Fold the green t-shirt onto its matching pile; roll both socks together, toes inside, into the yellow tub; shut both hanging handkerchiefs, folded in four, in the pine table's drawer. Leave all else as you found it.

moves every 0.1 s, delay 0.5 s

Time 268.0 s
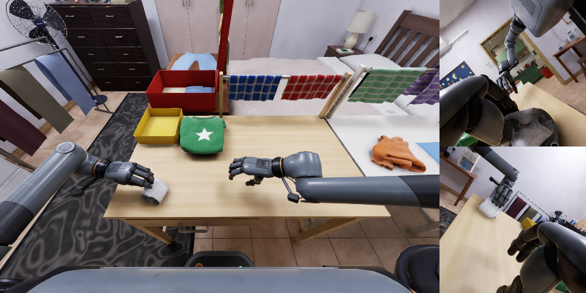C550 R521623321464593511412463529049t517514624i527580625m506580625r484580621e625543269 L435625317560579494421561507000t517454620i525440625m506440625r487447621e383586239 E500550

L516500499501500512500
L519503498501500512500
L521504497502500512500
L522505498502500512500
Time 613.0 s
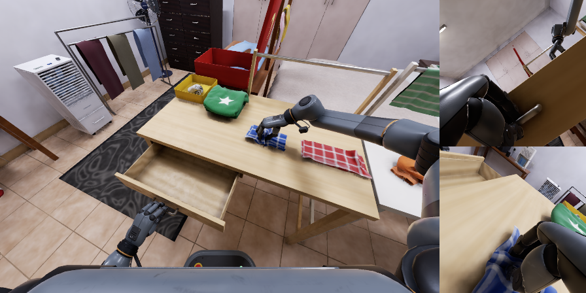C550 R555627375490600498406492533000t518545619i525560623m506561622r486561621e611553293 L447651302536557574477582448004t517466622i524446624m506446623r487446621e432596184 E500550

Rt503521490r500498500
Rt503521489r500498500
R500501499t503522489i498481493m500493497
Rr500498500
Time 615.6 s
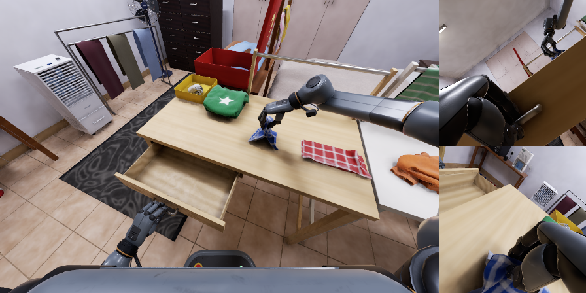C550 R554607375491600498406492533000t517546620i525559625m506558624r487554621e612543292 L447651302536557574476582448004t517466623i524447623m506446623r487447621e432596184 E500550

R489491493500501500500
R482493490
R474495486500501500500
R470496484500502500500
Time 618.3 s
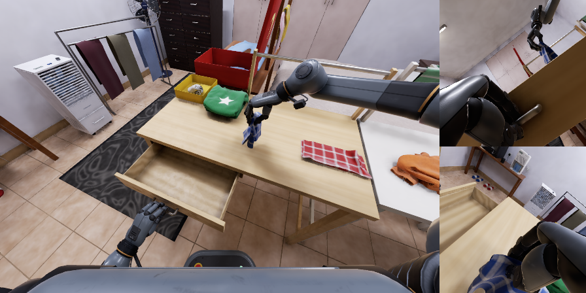C550 R536594365491600497407493536000t517546620i525559625m506558624r487554621e612534290 L447651301536557574477582448003t517466623i524447623m506446623r487446621e432596184 E500550

R457499486500501501500
R454499485
R453499484501501501500
R454499485
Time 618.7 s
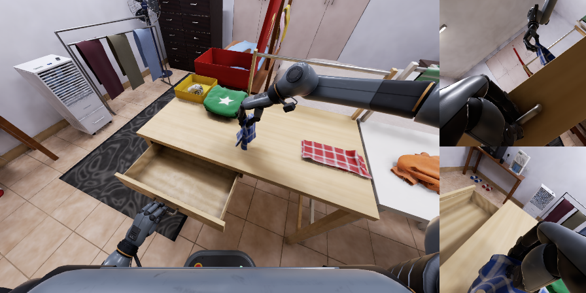C550 R526594362491600498408492538000t517546620i525559625m506558624r487554621e611533291 L447651301536557574477582448003t517466623i524447623m506446623r487446621e432596184 E500550

R456498487
R458499489
R459500489501501501500
R460501489e470487512
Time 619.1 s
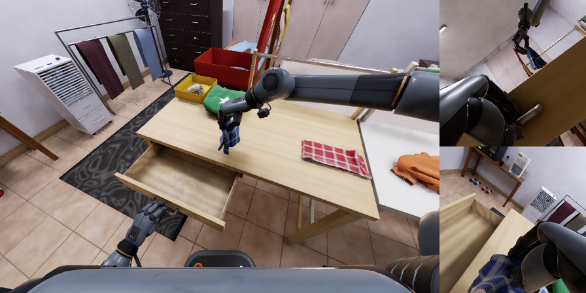C550 R507594355490599498408491539000t517546620i525559625m506558624r487554621e605531297 L447651301536557574477582448003t517466623i524447623m506446623r487446621e432596184 E500550

R459502490501500501500e464484511
R457503490e459480509 Lt505472488
R457504490501500502500e455479506
R458504492e454481503
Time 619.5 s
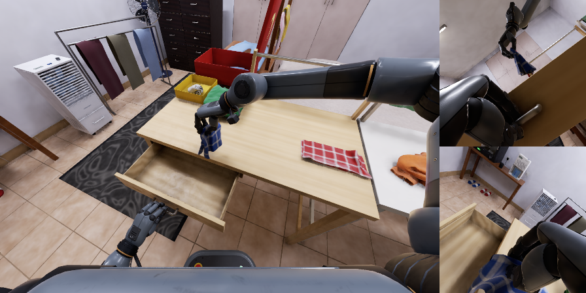C550 R488593350489599499409490539000t517546620i525559625m506558624r487554621e593526304 L447651301536557574477582448003t517466623i524447623m506446623r487446621e432596184 E500550

R460506494e456488502
R462506497e459495501
R465507501501500501500e463501501
R468508504501500502500e469507502
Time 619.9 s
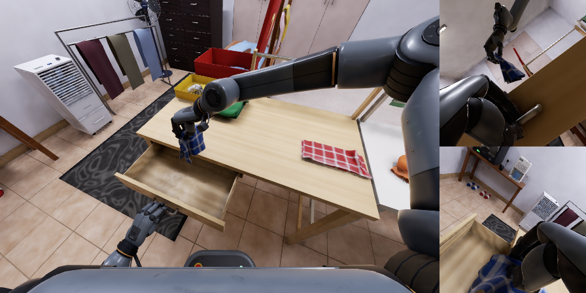C550 R469595346488599500409489539000t517546620i525559625m506558624r487554621e577519309 L447651301536557574477582447003t517466623i524447623m506446623r487446621e432596183 E500550

R471509507e473513503
R473512510501500501500e476519504
R473515510502500502500e477523505
R474518510e478526504
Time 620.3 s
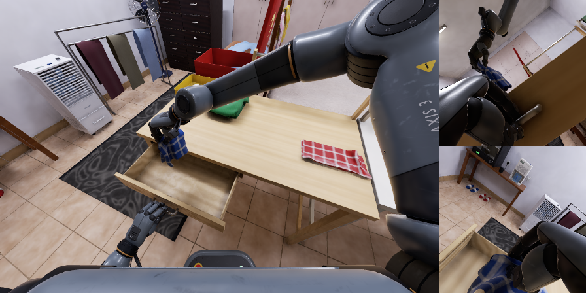C550 R452597343487599500409488539000t517546620i525559625m506558624r487554621e558514311 L447651302536557574477582448003t517466623i524447623m506446623r487446621e432596184 E500550

R476520509e479529503
R478521508501500502500e481530502
R482520507e484526500
R486521506e488525499
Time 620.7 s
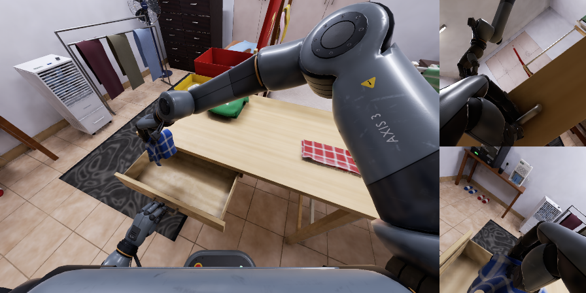C550 R440601346485599500409486539000t517546620i525559625m506558624r487554621e545519312 L447651302536557574477582448003t517466623i524447623m506446623r487446621e432596183 E500550

R490523504501501501500e492528500
R492524503501501502500e494526500
R494525502501500502500
R495524502501500502500
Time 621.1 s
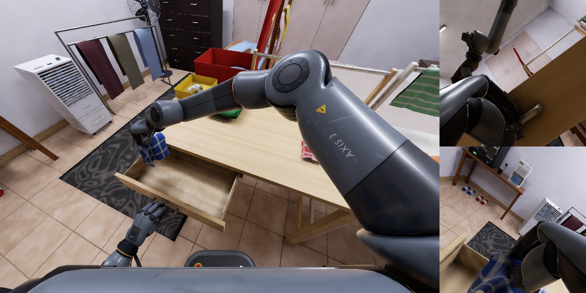C550 R428611351483599501409484539000t517546620i525559625m506558624r487554621e536532313 L447651301536557574477582448003t517466623i524447623m506446623r487446621e432596183 E500550

R496520501501500502500
R497513501
R499506501
hold
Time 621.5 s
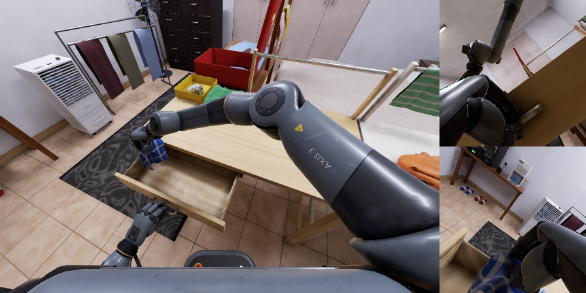C550 R424621353481598502410482539000t517546620i525559625m506558624r487554621e531543313 L447651301536558574477582447003t517466623i524447623m506446623r487446621e432596183 E500550

R500500500
hold
hold
hold
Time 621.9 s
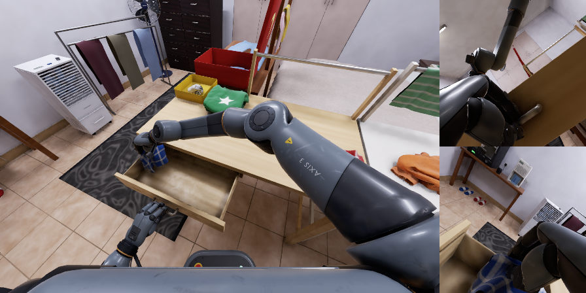C550 R422629354479598503410480539000t517546620i525559625m506558624r487554621e529553312 L447651301536557574477582448003t517466623i524447623m506446623r487446621e432596183 E500550

hold
hold
hold
R504504498501500502500
R508508496502500504500
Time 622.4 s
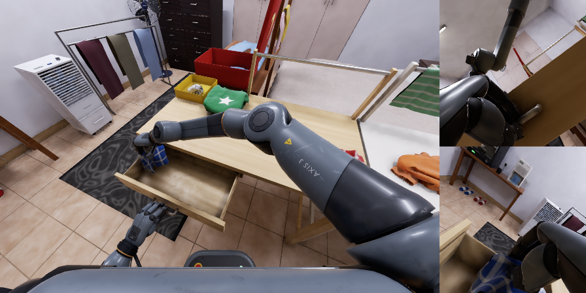C550 R422629354479598503410480539000t517546620i525559625m506558624r487554621e529554312 L447651301536557574477582448003t517466623i524447623m506446623r487446621e432596183 E500550

R511511495502500504500
R513512494502500504500
R513513493501500505500
R513511493501500505500
R513510494502500505500
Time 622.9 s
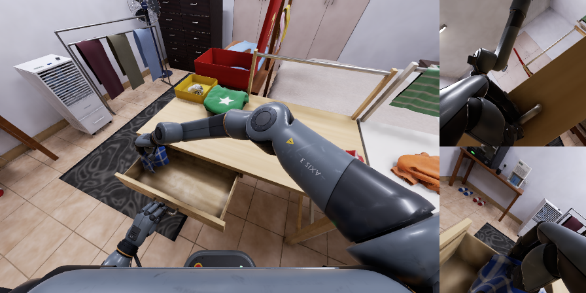C550 R424630353477597504411478539000t517546620i525559625m506558624r487554621e531554312 L447651302536557574477582448003t517466623i524446623m506446623r487446621e432596184 E500550

R513509494502500505500
R513509494502500505500m500492497
R512509494502500505500
R512510493502500504500
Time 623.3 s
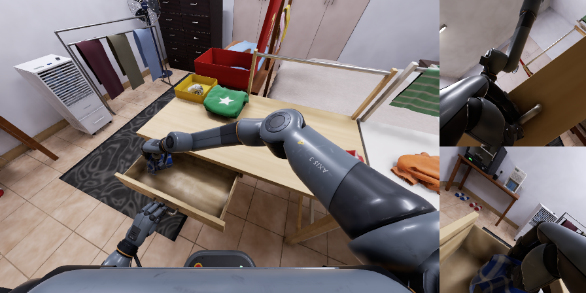C550 R429635351471595507412470538000t517546620i525559625m506558623r487554621e539560314 L447651301536557574477582448003t517466623i524447623m506446623r487446621e432596184 E500550

R511511494501500504500i498479491r500499500
R511511494501500505500
R511512494502500505500
R511513494502499505500
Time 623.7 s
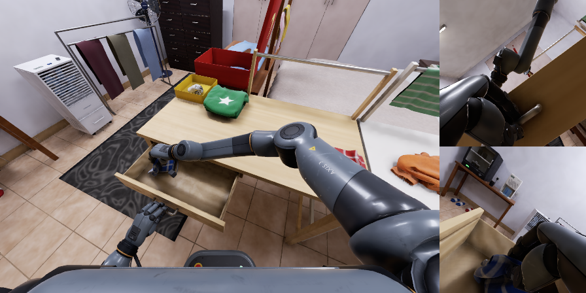C550 R434638349464593510415463537000t517546620i525559625m506558624r487554621e549568314 L447651301536557574477582448003t517466623i524447623m506446623r487446621e432596184 E500550

R510513494502499505500t504524487
R510512495502500504500
R509511494502500504500
R509511495502500505500
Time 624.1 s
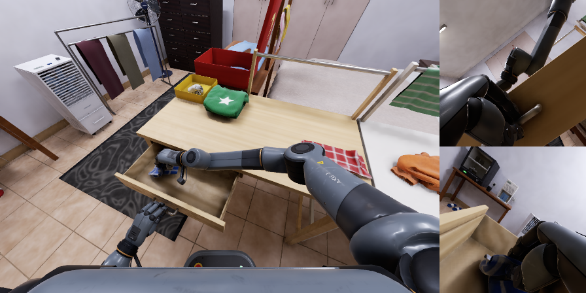C550 R439644347457589513418456536000t517546620i525559625m506558624r487553621e558581309 L447651301536557574477582448003t517466623i524447623m506446623r487446621e432596183 E500550

R509511495501500505500
R509509495501500505500
R500499501500500500500 L500500501500500500500
hold
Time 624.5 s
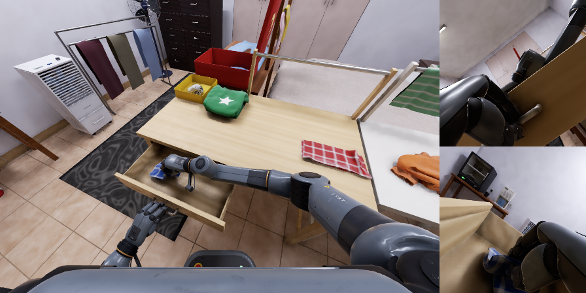C550 R444649345451586516421449534000t517546620i525559625m506558624r487553621e564598297 L447651301536558574476582447003t517466623i524447623m506446623r487446621e432596183 E500550

hold
hold
Lt503473488m500506496r500505497
hold
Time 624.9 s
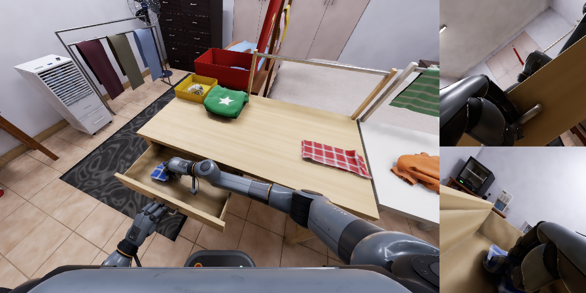C550 R446651344448584517423446533000t517546620i525559625m506558624r487553621e564606288 L447651302536557574476582448003t517466623i524447623m506447622r487447620e432596184 E500550

R500498500 Lt503472488i499515493m500508496
R499492500501500501500
R498485500501500502500
R497477501501501502500
R495470502
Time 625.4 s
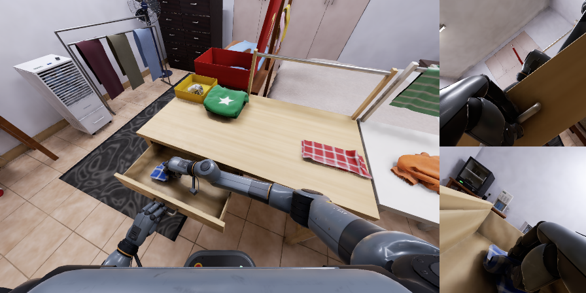C550 R446651344448584516423446533000t517546620i525559625m506558624r487553621e565606288 L447652302536558573476582447000t517464623i524448623m506448622r487448620e432597184 E500550

R493467503500500502500
R493468503500500502500
R492473503501500502500
R490479504501500502500
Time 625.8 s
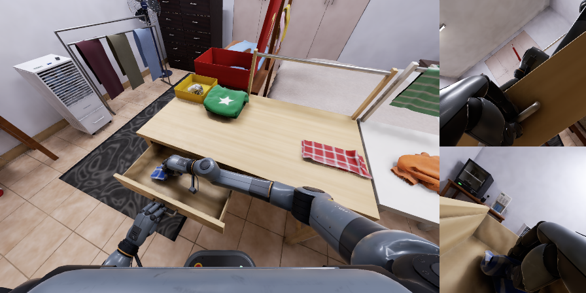C550 R445647344447583517423444532000t517546620i525559625m506558624r487553621e566605289 L447652302536558573476581447000t517463622i524450622m506450621r487449619e432597184 E500550

R488486504502500504500
R484491505503500505500
R481493507502500505500
R478493509502500505500
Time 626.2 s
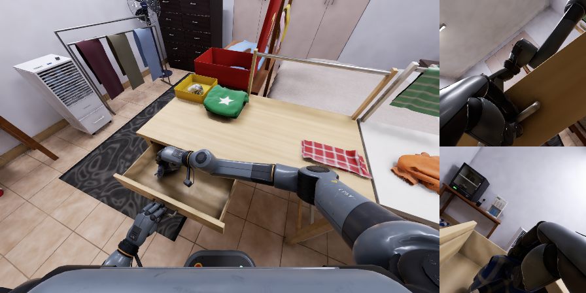C550 R442632345445581518425442532000t517546620i525559625m506558624r487553621e568594300 L447652302536558573476581447000t517463622i524451622m506450621r487449619e432597184 E500550

R476494509503500505500
R476495509503500505500
R478496508502500505500
R482497507502501505500 Li499512494m500504498r500502499
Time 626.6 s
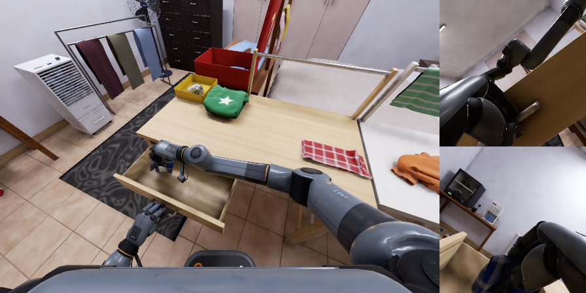C550 R435627348440577520429437531000t517546620i525559625m506558624r487553621e563595299 L447652302536558573476581447000t517463622i524451622m506451621r487449619e432597184 E500550

R487497505503501505500
R492499502503500505500
hold
R499499500
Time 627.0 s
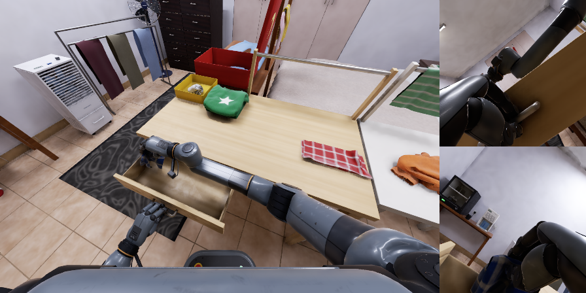C550 R425624353434572522434431528000t517546620i525559625m506558624r487553621e549603291 L447652302536558573476581447000t517463622i524451622m506451621r487449619e432597184 E500550

R500498500500501500500
hold
Lt504474488
hold
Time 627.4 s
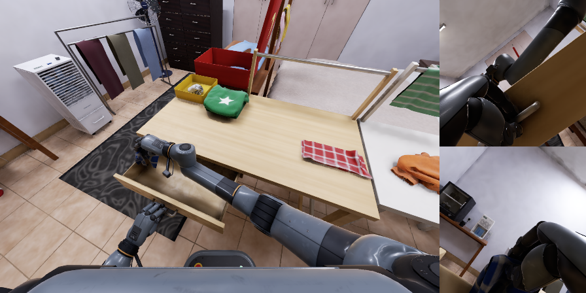C550 R420624355429567524439425526000t517546620i525559625m506558624r487553621e537606284 L447652302536558573476581447000t517462622i524451622m506451621r487449619e432597184 E500550

hold
R501499498
hold
hold
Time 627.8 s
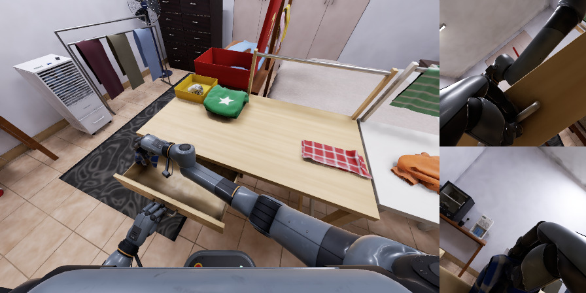C550 R420624355430566525439425527000t517546620i525559625m506558624r487553621e536606283 L447652302536558573476581447000t517462622i524451622m506451621r487449619e432597184 E500550

hold
hold
hold
R503493498498500495500e520488524
R507488496496500490500e538470548
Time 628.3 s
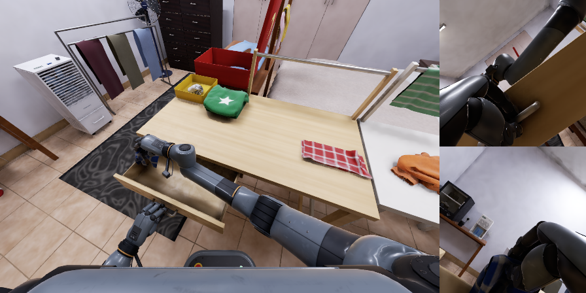C550 R420624355430566525439425527000t517546620i525559625m506558624r487553621e536606283 L447652302536558573476581447000t517462622i524451622m506451621r487449619e432597184 E500550

R515484494495500489500
R521480492495500489500
R525478491495500488500 Lt505473488r500501499
R528478490494500488500
R529481489494500488500 Lr500501500
R529485489495500488500
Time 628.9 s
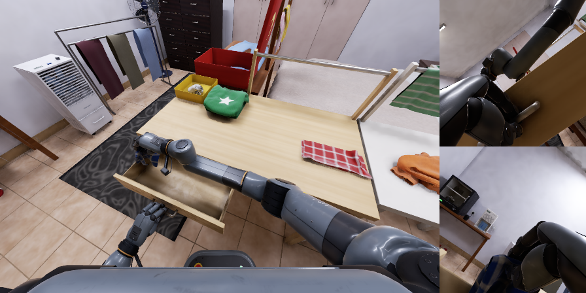C550 R422620353436574523432433529000t517546620i525559625m506558624r487553621e544600293 L447653302536558573476582447000t517462622i524451622m506451621r487449619e432597184 E500550

R530490487495499488500
R532494485495499488500 Lr500502499
R536496483494499488500 Lm500503499
R539496481494499488500 Lt504472487
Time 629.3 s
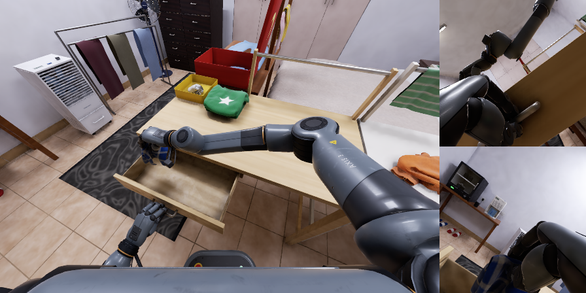C550 R433612349450585516422448534000t517546620i525559625m506558624r487553621e559565315 L447652302536558574477582447000t517463622i524451622m506451621r487449619e432597184 E500550

R541496480495499487500 Li499511495r500501500
R540497481495499487500 Lt504470486i499512494
R536498482494499488500
R530498484494499488500m500492496
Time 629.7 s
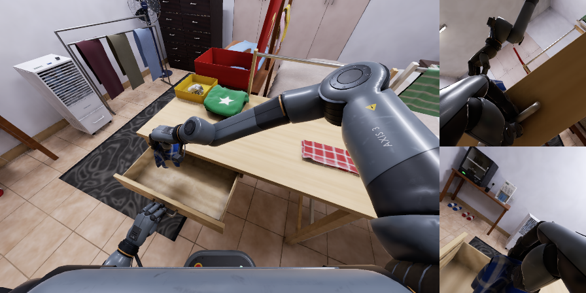C550 R448609343466593510415464538000t517546620i525559625m506558624r487553621e563537317 L447652302536557574477582448000t517463622i524451622m506451621r487449619e432597184 E500550

R521499487495499487500
R513499491495499488500
R505499495497499493500
R501500498499499497500
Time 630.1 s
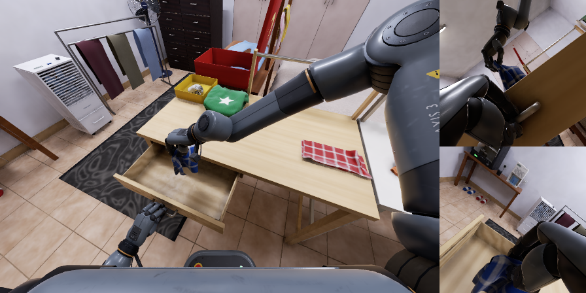C550 R466608336483598502410483540000t517546620i525559625m506558624r487553621e568517311 L447652302536557574477582448000t517463622i524451622m506451621r487449619e432597184 E500550

hold
hold
hold
hold
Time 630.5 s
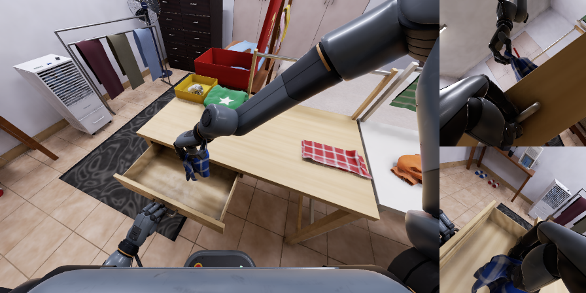C550 R475607331499600495409501541000t517546620i525559625m506558624r487553621e563503304 L448652302536557574477582448000t516463622i524451622m506452621r487449619e433597184 E500550

R501499499
hold
R504499497499500498500
R508500495498500495500
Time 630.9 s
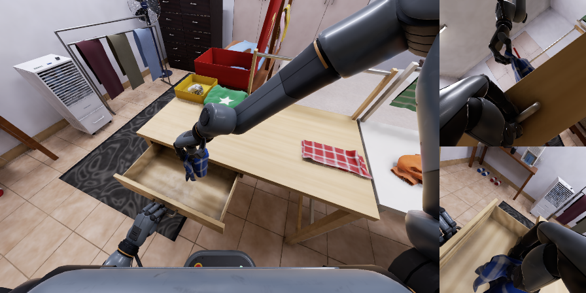C550 R475608331501600494408503540000t517546620i525559625m506558624r487553621e561502303 L447652302536557574477582448000t516463622i524451622m506452621r487449619e432597184 E500550

R516500493498500494500
R524500489497500494500e504489491
R532500486497500493500e509488489
R537500484497500493500e511486486
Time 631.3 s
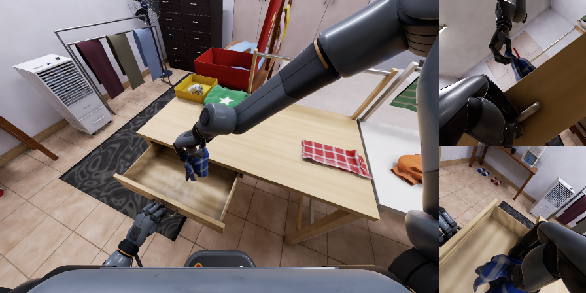C550 R475608331501600494408503540000t517546620i525559625m506558624r487553621e561501303 L447652302536557574477582448000t516463622i524451622m506452621r487449619e432597184 E500550

R540500482497500493500e513485485
R541500481497500493500
R539501482497500493500
R537502482496500493500
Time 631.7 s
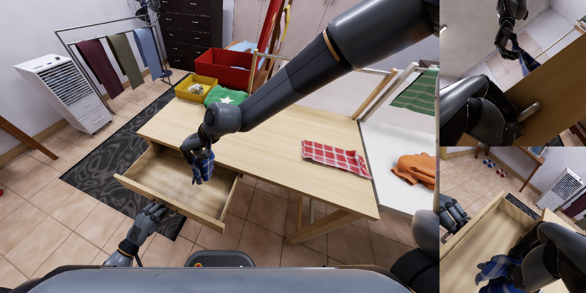C550 R484608327510599490409513539000t517546620i525559625m506558624r487553621e561497300 L448652302536557574477582448000t516463622i524451622m506452621r487449619e433597184 E500550

R537504483497500493500
R538507484497500494500
R534509485497500494500
R527512487497500494500
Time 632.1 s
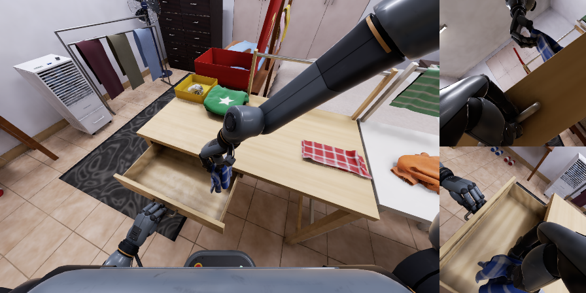C550 R501608319520597486411524539000t517546620i525559625m506558624r487553621e566491294 L447652302536557574477582448000t516463622i524451622m506452621r487449619e432597184 E500550

R519517491498500495500
R511521495
R506525497
R504528498500499499500
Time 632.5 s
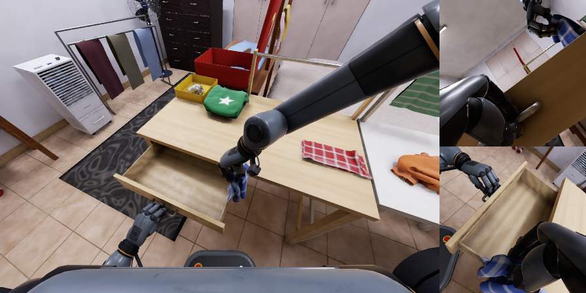C550 R518611312528594482414533538000t517546620i525559625m506558624r487553621e577491290 L447652302536557574477582448000t516463622i524452622m506452621r487449619e432597184 E500550

R503524498
R502517498500500499500
R502510498
hold
